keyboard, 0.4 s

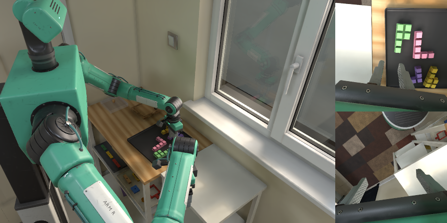R 53 836 638, 0 100 0, -25 0 97, 110. L 27 1004 1106, 0 100 0, -52 0 86, 32. Base. Camera 1129, 0 60 80, 100 0 0

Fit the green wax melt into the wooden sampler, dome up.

L> a33 f53 s7 q5
